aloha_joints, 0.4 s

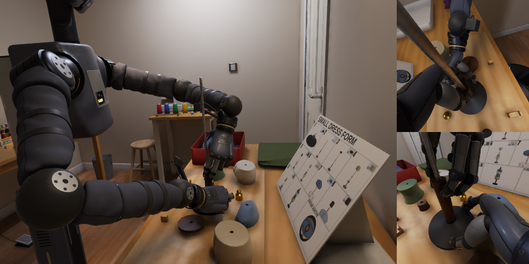R joints 28 55 -69 106 -145 12 -114, 444 -107 834, -5 67 -74, 98 18 9, 71, tips 19 3 124, 24 88 125, 8 89 125, -10 40 65, -21 39 58. L joints 72 8 -87 72 103 -73 -31, 442 -78 931, -33 23 -92, 13 97 19, 18, tips 15 -31 124, 24 -63 125, 6 -65 125, -10 -42 56, -22 -42 51. Torso joints 760. Base. Camera 394 -878 1270, 3 97 -25, 100 -5 -8
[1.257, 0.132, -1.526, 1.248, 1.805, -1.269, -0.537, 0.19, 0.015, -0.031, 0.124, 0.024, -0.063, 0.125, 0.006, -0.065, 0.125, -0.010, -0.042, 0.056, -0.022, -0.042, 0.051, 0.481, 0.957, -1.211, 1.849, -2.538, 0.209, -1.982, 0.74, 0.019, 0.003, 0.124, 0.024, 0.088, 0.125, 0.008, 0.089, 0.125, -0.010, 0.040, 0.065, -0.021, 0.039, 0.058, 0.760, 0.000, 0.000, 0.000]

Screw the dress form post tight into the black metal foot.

[1.302, -0.138, -1.587, 0.901, 1.869, -1.643, -1.245, 0.03, 0.016, -0.041, 0.121, 0.023, -0.059, 0.124, 0.006, -0.060, 0.123, -0.010, -0.042, 0.057, -0.021, -0.042, 0.051, 0.462, 0.940, -1.202, 1.833, -2.555, 0.216, -1.981, 0.71, 0.015, 0.006, 0.124, 0.024, 0.088, 0.125, 0.006, 0.088, 0.125, -0.010, 0.041, 0.065, -0.021, 0.039, 0.058, 0.760, 0.000, 0.000, 0.000]
